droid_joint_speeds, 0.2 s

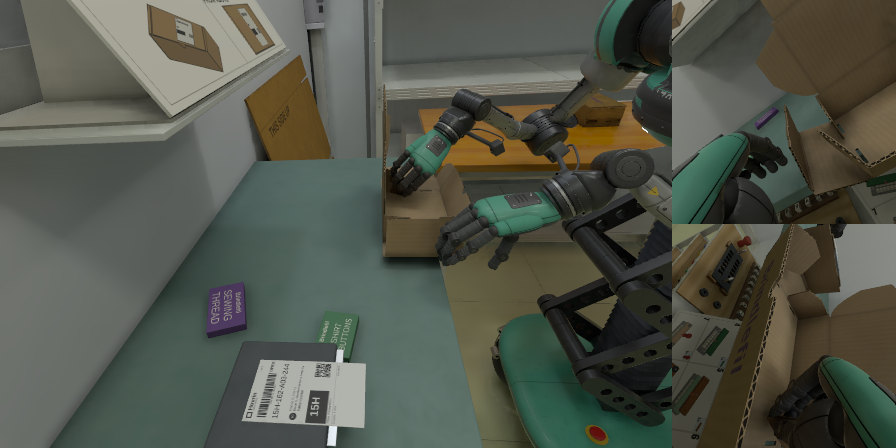R joints 28 25 -29 118 24 -69 -38, 538 -89 821, 54 -23 -81, 40 92 1, 0, tips 10 39 123, 22 51 126, 4 51 125, -12 51 120, -28 49 109. L joints 0 23 -13 141 -5 -72 31, 459 180 841, 34 -1 -94, -94 -6 -34, 73, tips 15 -3 125, 21 -91 126, 4 -91 126, -13 -91 122, -27 -93 108. Torso joints 194. Base. Camera 604 647 1201, 11 -84 -54, -99 -9 -7

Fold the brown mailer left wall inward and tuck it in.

[0.00, 0.00, 0.00, 0.00, 0.00, 0.00, 0.00, 1.00, 0.000, 0.000, 0.000, 0.000, 0.000, 0.000, 0.000, 0.000, 0.000, 0.000, 0.000, 0.000, 0.000, 0.000, 0.000, -0.12, -0.18, -0.26, -0.15, -0.42, 0.13, 0.17, 0.23, 0.000, 0.000, 0.000, 0.000, 0.000, 0.000, 0.000, 0.000, 0.000, 0.000, 0.000, 0.000, 0.000, 0.000, 0.000, 0.000, 0.000, 0.000, 0.00]
